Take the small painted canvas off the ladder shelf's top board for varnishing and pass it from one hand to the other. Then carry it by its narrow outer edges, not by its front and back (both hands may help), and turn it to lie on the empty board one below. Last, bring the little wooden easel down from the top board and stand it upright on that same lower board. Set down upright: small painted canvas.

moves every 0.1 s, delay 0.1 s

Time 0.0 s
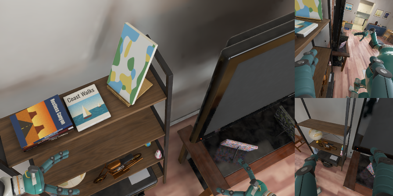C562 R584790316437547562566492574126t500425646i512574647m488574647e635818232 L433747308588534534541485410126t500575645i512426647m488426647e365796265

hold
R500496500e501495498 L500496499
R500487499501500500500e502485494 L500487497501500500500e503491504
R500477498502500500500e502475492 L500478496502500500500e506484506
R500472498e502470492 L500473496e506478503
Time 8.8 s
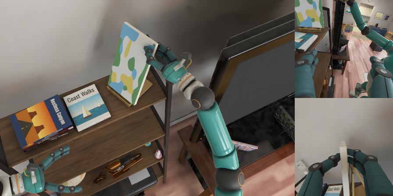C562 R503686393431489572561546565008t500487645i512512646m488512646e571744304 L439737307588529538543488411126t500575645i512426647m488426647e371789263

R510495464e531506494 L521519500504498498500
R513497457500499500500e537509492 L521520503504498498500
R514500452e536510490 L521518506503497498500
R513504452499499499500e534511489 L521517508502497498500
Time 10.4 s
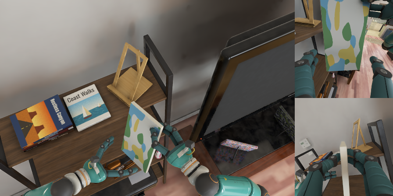C562 R507726337435497576570535562008t500487645i512512646m488512646e599780294 L478753327574531559565490424126t500575645i512426647m488426647e384789281

R497517494 L509500504499498501500
R498508496 L505500502
hold
L500500500
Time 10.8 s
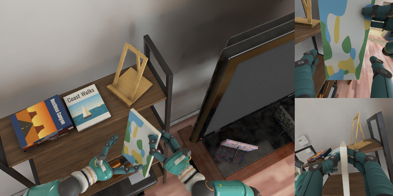C562 R506731335435497576571534562008t500487645i512512646m488512646e597785294 L481753328573532560566490426126t500575645i512426647m488426647e386787284

hold
hold
R500500500
Rt500529484
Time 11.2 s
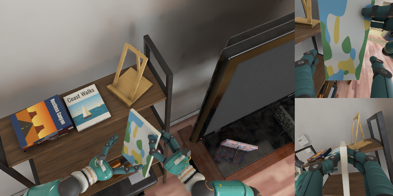C562 R506731335435497576571534562008t500487645i512512646m488512646e597785294 L481753328573532560566490426126t500575645i512426647m488426647e386787284

R499500500
hold
hold
R500500500
hold
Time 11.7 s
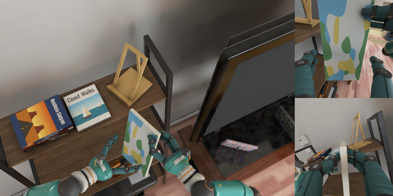C562 R506731336435497576571534562008t500487645i512512646m488512646e596785294 L481753328573532560566490426126t500575645i512426647m488426647e386787284

hold
Lt500505498i500495498m500495498
Lt500514492i500486493m500486493
R500500500 Lt500522484i500478486m500478486
Lt500521483i500477485m500477485
Li500484488m500484488
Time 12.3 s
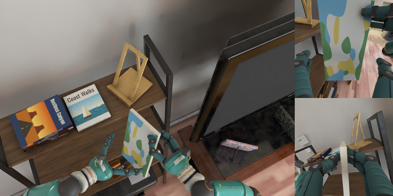C562 R506731336435497576571534562008t500487645i512512646m488512646e596786294 L481753328573532560566490426126t500595632i512405635m488405635e386787284

hold
hold
Lt500501499
Lt500496504i500504503m500504503
L502501501t500492507i500508506m500508506
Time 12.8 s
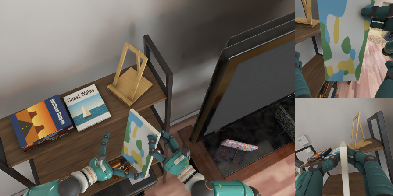C562 R506731336435497576571534562008t500487645i512512646m488512646e596786294 L481753328573532560566490426126t500601626i512398629m488398629e386787284

L504501503t500496503i500503503m500503503
L507502505500499500500t500496503i500502501m500502501
L510504507t500496504i500503501m500503501
L513505510501499500500i500502501m500502501
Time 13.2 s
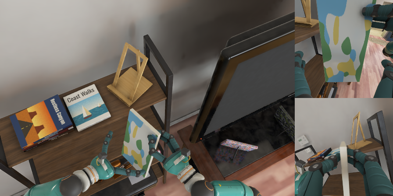C562 R506731336435497576571534562008t500487645i512512646m488512646e596786294 L483754330572532561567490426126t500595632i512403633m488403633e388787286

L514506511i500504501m500504501
R500500500500500500500 L513505510500498500500i500504502m500504502
L511504509t500495504i500507505m500507505
L508503506t500493504
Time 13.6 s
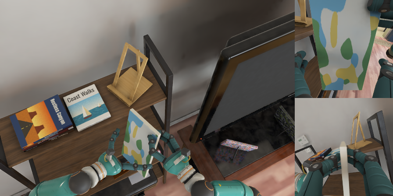C562 R506731336435497576571534562008t500487645i512512646m488512646e596785294 L489756334571532562568490427126t500592635i512408635m488408635e393788290

L505502503i500506504m500506504
Lt500493504
Lt500490505i500507503m500507503
Lt500501500i500502501m500502501
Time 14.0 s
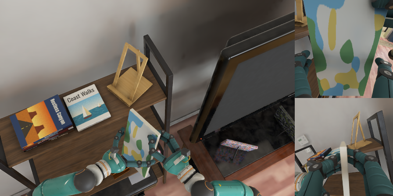C562 R506731336435497576571534562008t500487645i512512646m488512646e597785294 L490757336571532563568490428126t500583640i512415639m488415639e394789291

Lt500496502i500507504m500507504
Lt500488504i500512505m500512505
Lt500480507i500517507m500517507
Lt500501500i500499500m500499500
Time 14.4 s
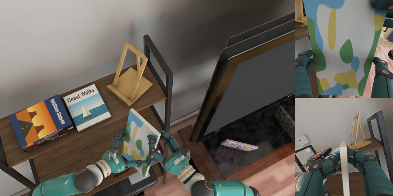C562 R506731336435497576571534562008t500487645i512512646m488512646e597785294 L490757336571532563568490428126t500578643i512421643m488421643e394789291

L500500501t500493503i500505502m500505502
Lt500483506i500512504m500512504
Rt500528484i500476487m500475487 L500500500t500480506i500514505m500514505
Lt500478507i500516506m500516506
